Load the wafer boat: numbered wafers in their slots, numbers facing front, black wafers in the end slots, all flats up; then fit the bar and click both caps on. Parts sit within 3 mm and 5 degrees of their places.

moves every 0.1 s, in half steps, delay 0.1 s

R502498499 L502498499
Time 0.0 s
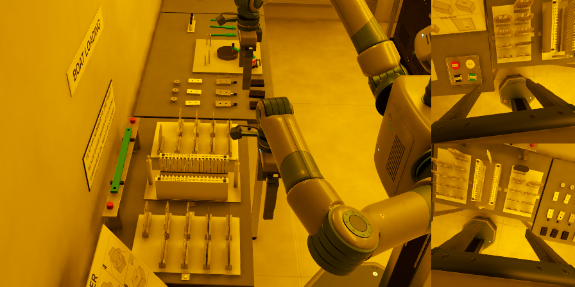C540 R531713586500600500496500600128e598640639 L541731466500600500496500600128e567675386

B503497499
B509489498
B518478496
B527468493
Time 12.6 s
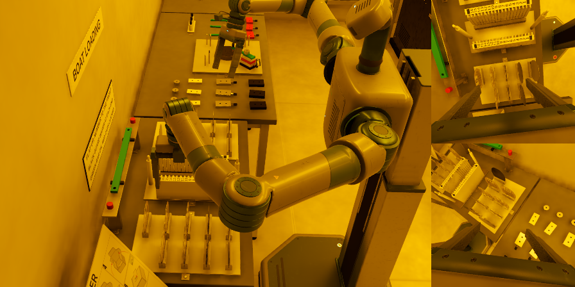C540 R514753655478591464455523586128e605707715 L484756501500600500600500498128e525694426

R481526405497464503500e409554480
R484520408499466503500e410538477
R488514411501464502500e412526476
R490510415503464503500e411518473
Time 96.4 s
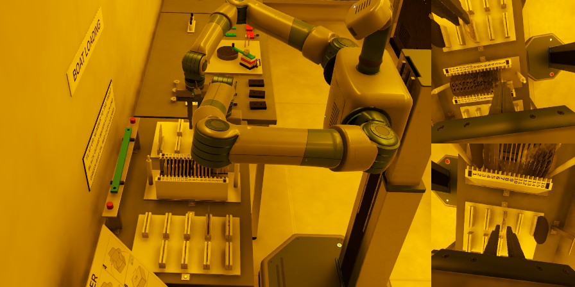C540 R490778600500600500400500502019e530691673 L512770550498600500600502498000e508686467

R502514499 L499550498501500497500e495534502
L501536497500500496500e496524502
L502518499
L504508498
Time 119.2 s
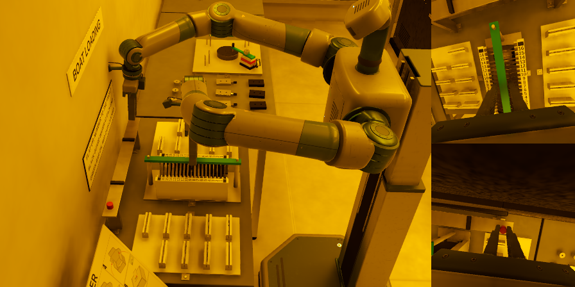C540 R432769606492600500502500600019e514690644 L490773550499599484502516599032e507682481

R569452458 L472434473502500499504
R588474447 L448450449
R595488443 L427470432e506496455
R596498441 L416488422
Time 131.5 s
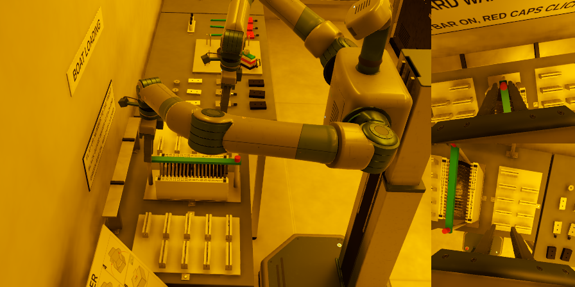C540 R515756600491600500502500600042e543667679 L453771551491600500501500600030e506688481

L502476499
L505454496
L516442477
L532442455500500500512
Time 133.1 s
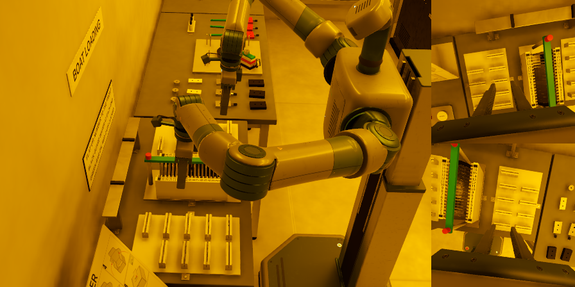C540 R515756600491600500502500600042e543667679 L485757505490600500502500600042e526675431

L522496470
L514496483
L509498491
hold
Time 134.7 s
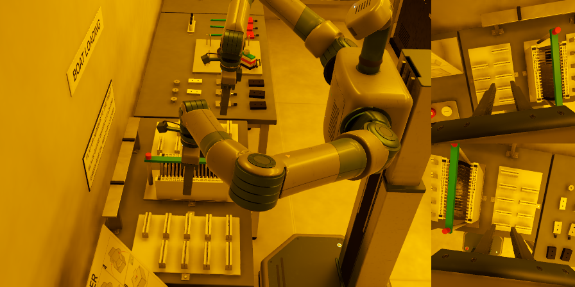C540 R515756600491600500502500600042e543667679 L489756500491600500502500600042e530676424

hold
hold
hold
hold
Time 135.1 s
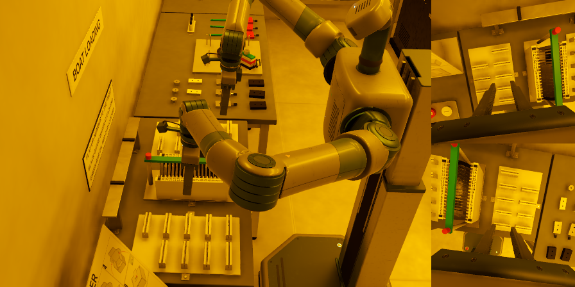C540 R515756600491600500502500600042e543667679 L489756500491600500502500600042e530676424

done
